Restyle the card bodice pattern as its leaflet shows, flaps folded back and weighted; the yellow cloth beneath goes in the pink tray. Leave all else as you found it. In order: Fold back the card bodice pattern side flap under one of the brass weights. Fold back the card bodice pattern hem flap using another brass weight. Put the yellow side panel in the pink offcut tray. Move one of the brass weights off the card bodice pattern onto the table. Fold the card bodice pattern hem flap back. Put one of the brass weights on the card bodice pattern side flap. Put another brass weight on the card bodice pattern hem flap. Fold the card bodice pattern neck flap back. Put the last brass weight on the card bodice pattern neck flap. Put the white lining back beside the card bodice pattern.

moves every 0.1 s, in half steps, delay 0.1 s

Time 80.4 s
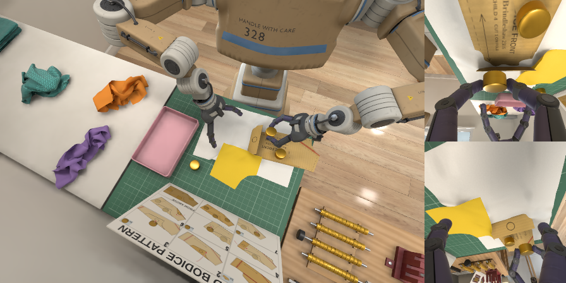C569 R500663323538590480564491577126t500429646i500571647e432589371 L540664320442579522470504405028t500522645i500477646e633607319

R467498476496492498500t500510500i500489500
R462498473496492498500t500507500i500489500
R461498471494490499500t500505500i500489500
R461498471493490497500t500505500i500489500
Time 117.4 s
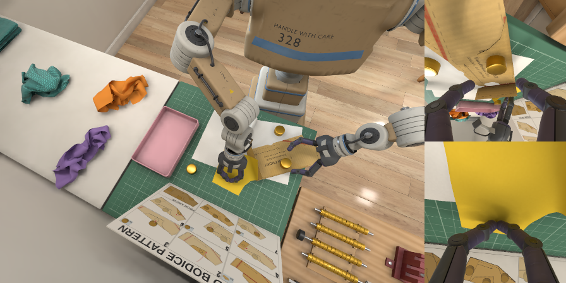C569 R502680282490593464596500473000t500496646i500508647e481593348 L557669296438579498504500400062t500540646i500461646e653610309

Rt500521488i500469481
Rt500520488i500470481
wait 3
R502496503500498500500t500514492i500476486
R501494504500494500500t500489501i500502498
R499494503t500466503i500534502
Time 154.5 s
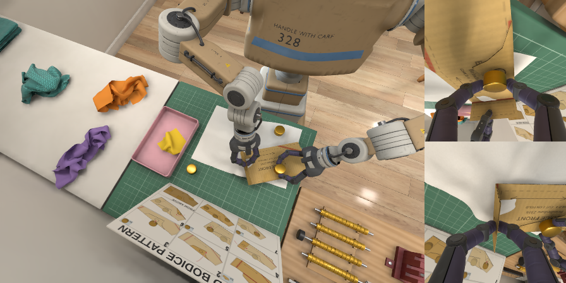C569 R516667293507594466598500521000t500495645i500507646e474587352 L547674289439579497504500400028t500523645i500478646e641612309

hold
hold
hold
R495496503500502500500 L494496499
R488496503500506500500 L488496496
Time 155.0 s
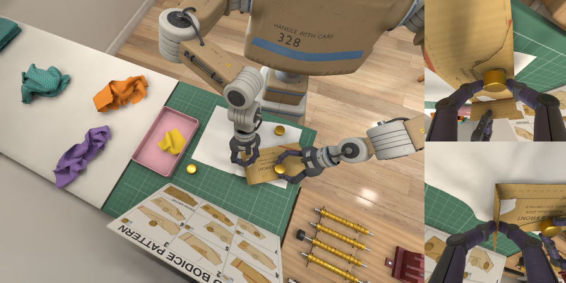C569 R516667293507594467598500520000t500495645i500507646e474587353 L547674289439579497504500400028t500523645i500478646e641612309

R481494503500510500500 L481496493
R479494505500512500500 L477496491
R479494505500512500500 L474496491
R478494503500514500500 L474494491
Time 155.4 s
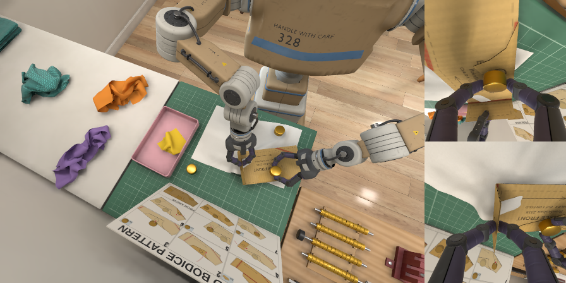C569 R511666293504594466599500512000t500495645i500507646e472587354 L542674287439579498504500400028t500523645i500478646e635611309

R476494504498514501500 L473494489
R476494504498514501500 L473494489
R479494505500514500500 L474496491
R481494503500514500500 L477496491
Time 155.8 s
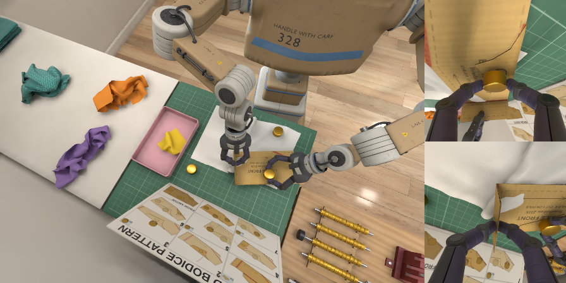C569 R506666294501594466600500502000t500495645i500507646e470587355 L536674284439579498504500400028t500523645i500478646e628610310

R483494504500512500500 L480496492
R488496503500508500500 L485494496
R492496503 L492496498
L498496501
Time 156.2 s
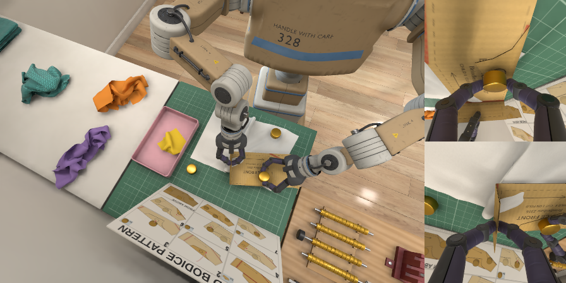C569 R503665294499594466600500496000t500495645i500507646e469586355 L532674282439579497504500400028t500523645i500478646e624610311

hold
hold
hold
hold
R504496502
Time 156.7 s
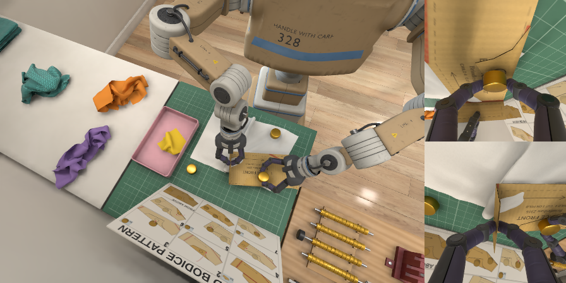C569 R503665294499594466600500496000t500495645i500507646e469586355 L532674282439579497504499400028t500523645i500478646e623610311

L505498504
hold
hold
hold
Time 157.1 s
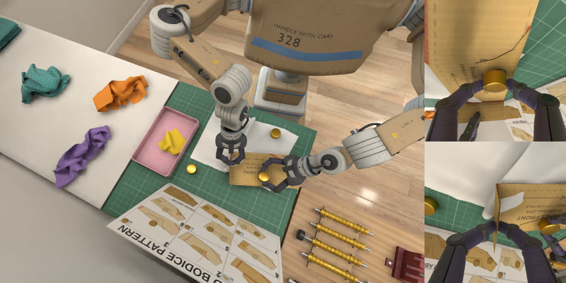C569 R504665294499594466600500496000t500495645i500507646e469586355 L533674282439579497504499400028t500523645i500478646e624610311

hold
L502476503
L502456503
L501444502
L500444507
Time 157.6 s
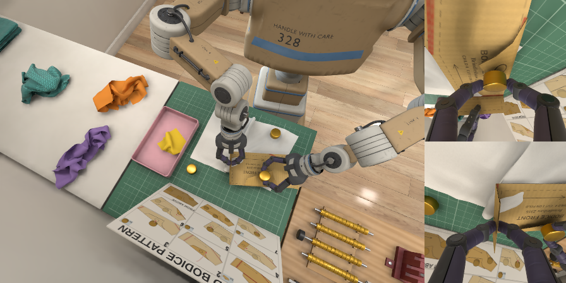C569 R504665294499594466600500496000t500495645i500507646e469586355 L533667282439579497504499400028t500523645i500478646e624606310

L495450525501496502500
L488462547500490500500
L481480568500484500500
L476494583500480500500
